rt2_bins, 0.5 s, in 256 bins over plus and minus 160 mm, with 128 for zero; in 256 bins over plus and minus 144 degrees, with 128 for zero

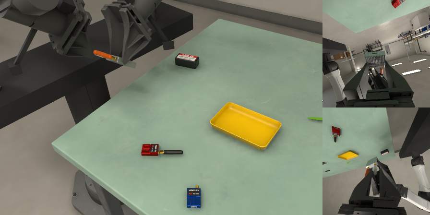R 375 -101 225, 6 76 -65, -93 28 24, 21. L 396 -35 185, 16 -92 -35, 97 9 20, 45. Camera 957 -336 566, -61 44 -66, 64 76 -9

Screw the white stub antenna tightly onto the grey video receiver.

0 130 127 127 110 94 169 185 128 128 128 128 128 128 136
